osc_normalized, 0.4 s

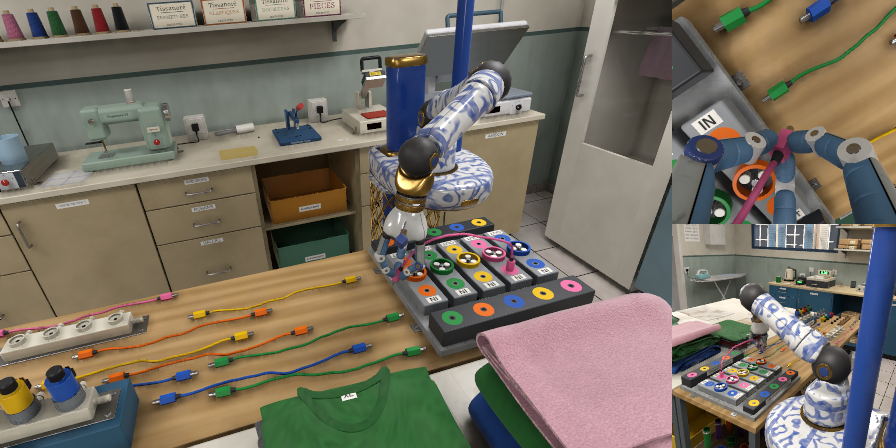R 544 -349 105, 3 -17 -98, -88 -46 5, 9, tips 0 -14 143, 10 6 143, -10 7 143. Base. Camera 1179 -643 612, -85 22 -48, 29 96 -7

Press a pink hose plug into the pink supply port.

[0.240, 0.338, 0.130, 0.137, 0.096, 0.293, 0.62, 0.000, 0.000, 0.000, 0.000, 0.000, 0.000, -0.007, -0.007, 0.000, 0.000, 0.000, 0.000]
